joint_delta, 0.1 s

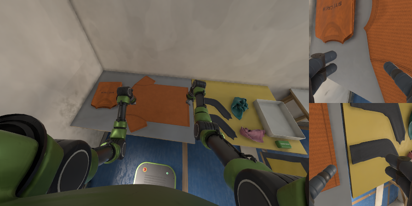R joints 0 34 58 11 -90 86, 681 -271 181, 6 -49 -87, 4 -87 49, 81, tips 0 -49 145, 12 49 147, -12 49 147. L joints 6 11 95 11 -93 81, 593 321 206, 25 51 -82, 9 -86 -50, 78, tips 0 48 145, 12 -47 146, -12 -47 146. Torso joints 784. Base. Head 8 56. Camera 106 10 978, 55 8 -83, 14 -99 0

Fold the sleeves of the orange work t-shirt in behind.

R507460565511527598491t500506500i500495500m500495500 L506470535511525598496t500496500i500502500m500502500 B500500500
